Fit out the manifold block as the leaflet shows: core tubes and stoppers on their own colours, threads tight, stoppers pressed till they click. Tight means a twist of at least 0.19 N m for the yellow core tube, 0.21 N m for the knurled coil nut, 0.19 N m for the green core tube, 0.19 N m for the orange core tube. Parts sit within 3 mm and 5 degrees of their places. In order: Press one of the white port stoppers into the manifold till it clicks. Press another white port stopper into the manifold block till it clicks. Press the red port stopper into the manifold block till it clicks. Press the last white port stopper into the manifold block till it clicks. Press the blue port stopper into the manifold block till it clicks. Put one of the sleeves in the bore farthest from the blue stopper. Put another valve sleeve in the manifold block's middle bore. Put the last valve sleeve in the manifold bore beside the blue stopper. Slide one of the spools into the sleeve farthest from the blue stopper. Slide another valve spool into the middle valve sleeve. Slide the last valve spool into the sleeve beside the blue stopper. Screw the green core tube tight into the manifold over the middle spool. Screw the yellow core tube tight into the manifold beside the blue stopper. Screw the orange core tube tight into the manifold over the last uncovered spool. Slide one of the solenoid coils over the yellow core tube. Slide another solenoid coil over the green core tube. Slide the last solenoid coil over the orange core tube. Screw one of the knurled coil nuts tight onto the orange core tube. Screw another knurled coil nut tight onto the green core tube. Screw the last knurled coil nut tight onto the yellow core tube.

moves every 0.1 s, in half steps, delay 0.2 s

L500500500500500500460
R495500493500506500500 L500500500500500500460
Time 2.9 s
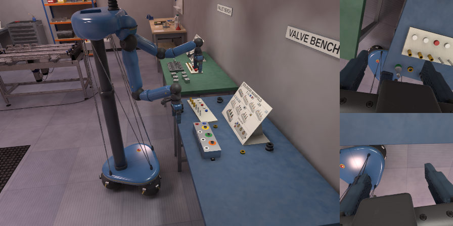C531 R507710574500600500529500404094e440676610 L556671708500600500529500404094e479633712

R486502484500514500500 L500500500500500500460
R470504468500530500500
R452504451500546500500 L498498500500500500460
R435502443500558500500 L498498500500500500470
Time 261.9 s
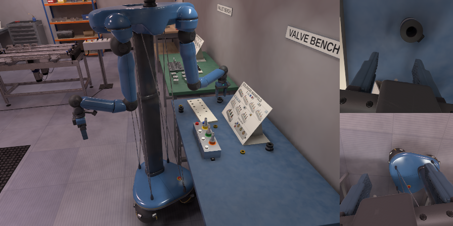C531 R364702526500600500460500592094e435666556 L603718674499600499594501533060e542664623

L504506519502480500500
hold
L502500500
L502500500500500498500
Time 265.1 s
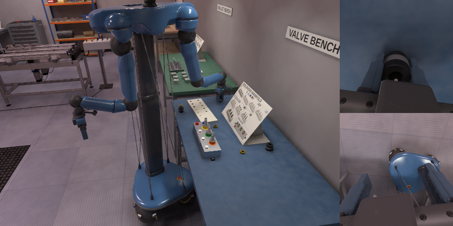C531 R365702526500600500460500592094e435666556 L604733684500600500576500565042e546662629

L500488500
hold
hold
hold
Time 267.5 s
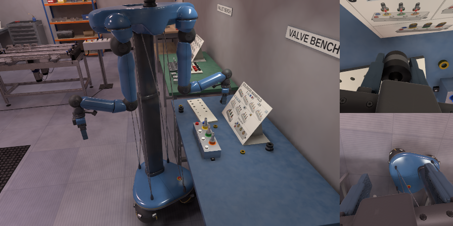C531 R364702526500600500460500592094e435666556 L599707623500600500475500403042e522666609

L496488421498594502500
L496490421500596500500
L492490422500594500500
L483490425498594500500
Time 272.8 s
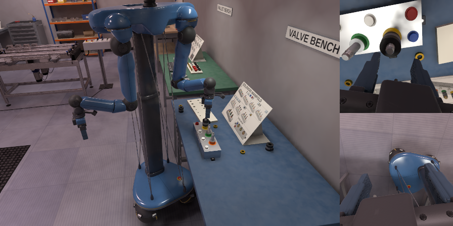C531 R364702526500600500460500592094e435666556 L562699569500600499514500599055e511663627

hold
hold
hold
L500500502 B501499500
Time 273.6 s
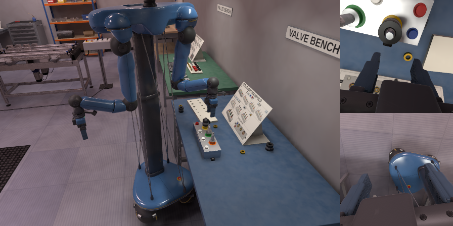C531 R364702526500600500460500592094e435666555 L566700571500600500483500598055e511664624

B529485491
L501500494500500500500 B533483489
L498500498 B536481488
B538480488
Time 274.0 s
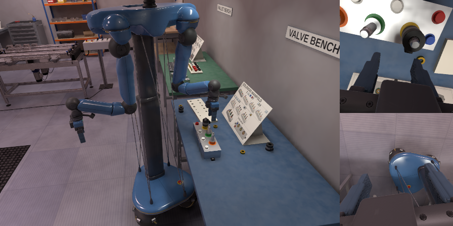C531 R363702516500600500462500593094e434666545 L566700558500600500485500599055e512664612

B540479487
B541478486
B541478487
L500500498 B540479487
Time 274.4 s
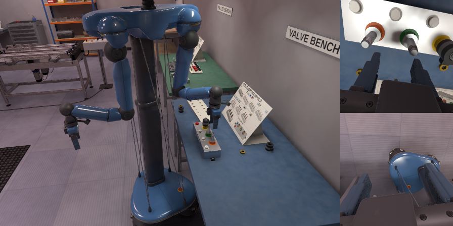C531 R361702501500600500466500594094e433666527 L565700535500600500489500599055e513664591

B539480487
B536482488
B531484490
B527486492
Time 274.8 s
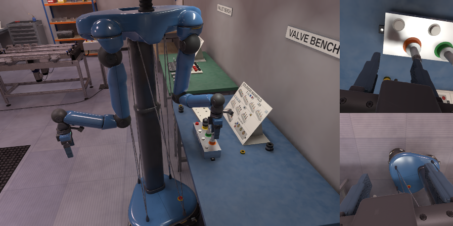C531 R358702485500600500470500595094e431666508 L563700510500600500493500600055e513664569

B522488493
B517491494
B510495496
B504498499
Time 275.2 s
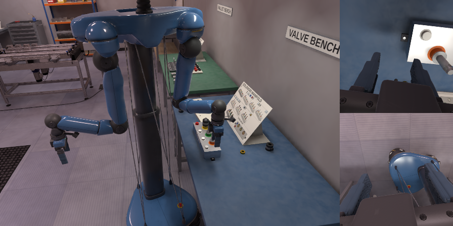C531 R355702474500600500472500596094e429666496 L561700494500600500495500600055e513664554

hold
hold
hold
hold
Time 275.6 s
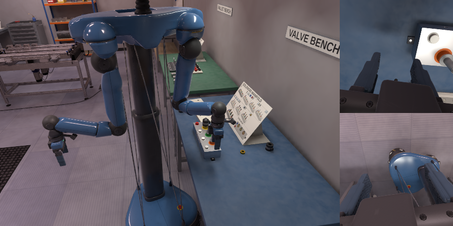C531 R354702472500600500473500596094e428666493 L560700490500600500496500600055e513664551

hold
L508500497500488500500
L518500500500474500500
L532502504500454500500
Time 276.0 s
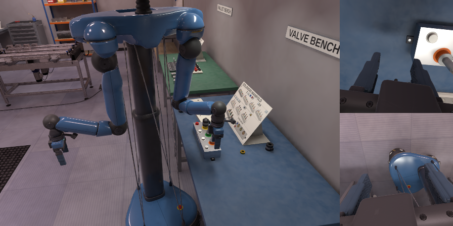C531 R355702473500600500473500596094e428666493 L560700491500600500496500600055e513664551

L546502506500436500500
L556500507500422500500
L561500508500414500500
L561502510500412500500
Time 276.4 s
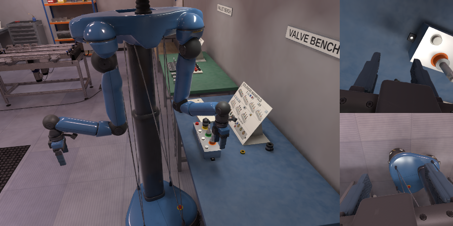C531 R354702473500600500473500596094e428666493 L567700491500600500463500593055e514665546

L561502512502410498500
L560500516502410498500
L560500518500412500500
L560500520500410500500
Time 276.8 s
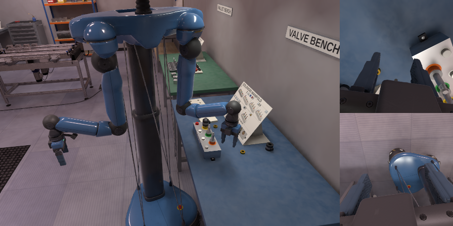C531 R355702472500600500473500596094e428666493 L581701493500600500413500549055e520666539

L560500520500410498500
L558498520500412498500
L558498522500410500500
L557498524502410500500
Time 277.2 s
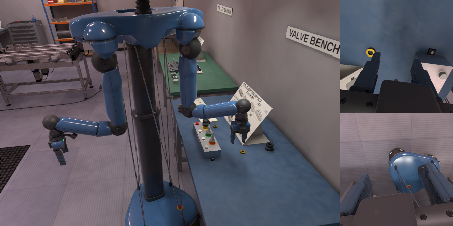C531 R355702473500600500473500596094e428666493 L594701498500600500402500482055e527666533

L557496524502410500500
L557494524500412498500
L557492526500412498500
L557490526500410500500
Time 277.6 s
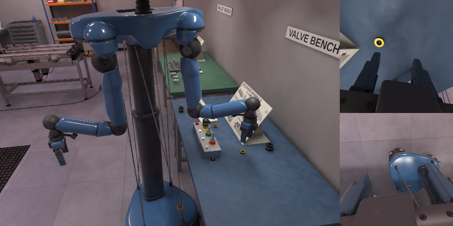C531 R355702472500600500473500596094e428666493 L607700503499600500436500424055e536666530

L557490526500410500500
L557486526500412498500
L557484526500410498500
L555482525500410500500
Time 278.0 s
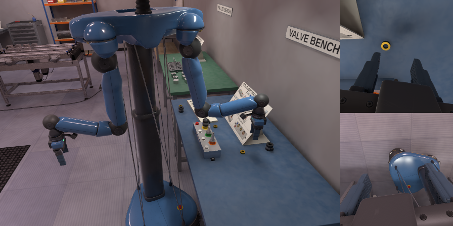C531 R355702472500600500473500596094e428666493 L620699508499600500499500400055e547664528

L555480525500410500500
L557480526500410500500
L557480526500412500500
L557482524500410498500
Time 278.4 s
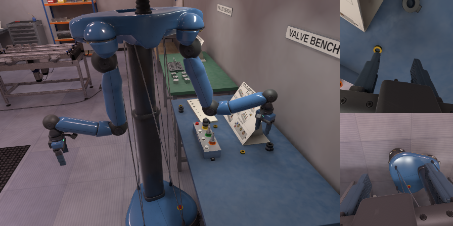C531 R355702472500600500473500596094e428666493 L633695514499600500563500422055e558660528

L557486524502412498500
L554492521500418500500
L546496518500428500500
L533502512500448500500
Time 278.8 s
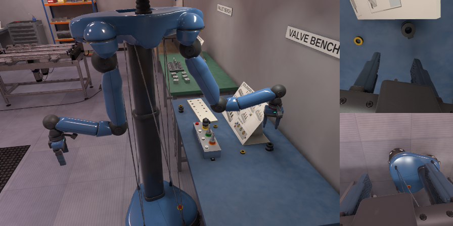C531 R355702473500600500473500596094e428666493 L645691519500600500598500479055e570655528

L521506507500466498500
L510504503500484498500
L502500502
hold
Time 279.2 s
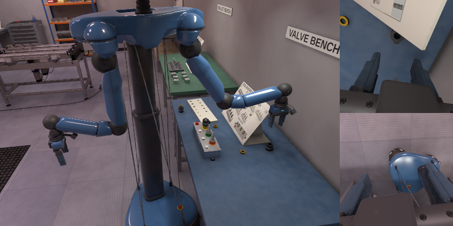C531 R355702473500600500473500596094e428666493 L653692522500600499598501522055e576651529

hold
L496510501500500500500
L494520501
L496536501
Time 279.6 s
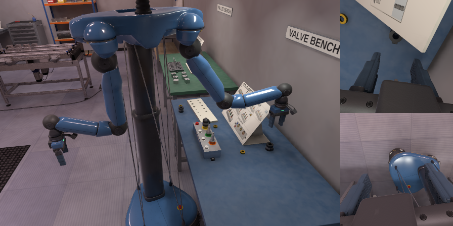C531 R354702472500600500473500596094e428666493 L654692522500600500597500523055e576651529

L498548502
L500558500
L502562500
L500564500
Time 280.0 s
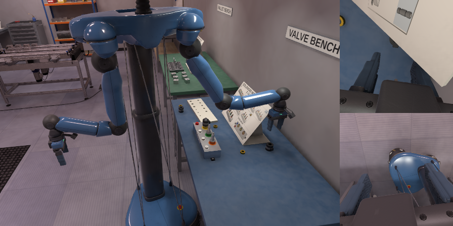C531 R355702472500600500473500596094e428666493 L653699523500600500597500523055e574653530

L500564500
L500564500
L500564500
L500564500
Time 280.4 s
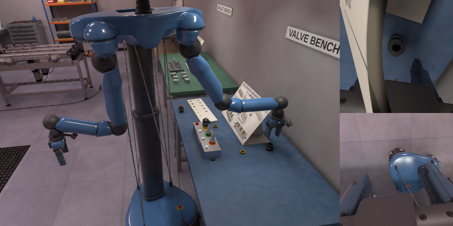C531 R355702472500600500473500596094e428666493 L653714523500600500597501523055e574653530

L500562500
L500556500
L500548500
L500534500
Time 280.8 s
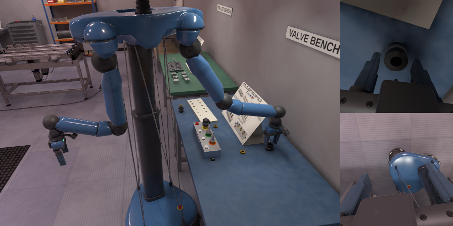C531 R355702472500600500473500596094e428666493 L653728523499600500597501523055e576652529

L500518500
L498508500
hold
hold
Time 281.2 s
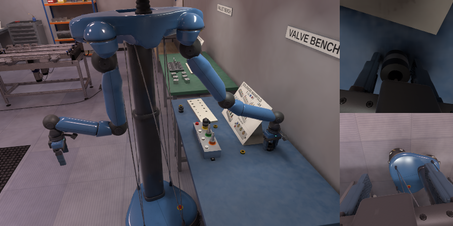C531 R355702472500600500473500596094e428666493 L653736523500600500597500523055e578650529

hold
L500500500500500500460
L500500500500500500460
L500500500500500500460
hold
L500498500500500500460
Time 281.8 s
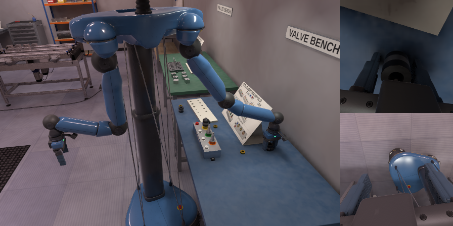C531 R355702472500600500473500596094e428666493 L653737522500600500597500523055e578650529

L500498500500500500460
L500498500500500500490
L500498502500500500490
L500488502500500500490
L500472500
